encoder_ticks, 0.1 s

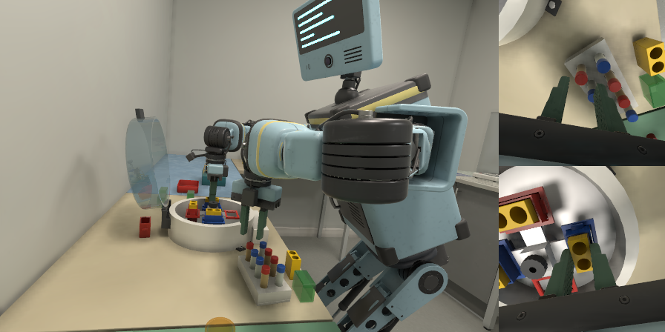R joints 112 18 -90 91 -95 88 64, 507 -39 98, 0 1 -100, 16 -99 -1, 22. L joints 116 57 -95 132 85 -86 -42, 375 224 103, 0 0 -100, -89 46 0, 32. Torso joints 395. Base. Camera 415 819 366, -3 -99 -17, -99 1 10
3328,2249,1023,3079,969,3050,2773,22,3363,2692,967,3552,3011,1070,1575,32,395,0,0,2048

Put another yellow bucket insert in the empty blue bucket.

3312,2246,1012,3069,957,3035,2770,14,3365,2691,968,3547,3013,1070,1570,32,394,0,0,2048
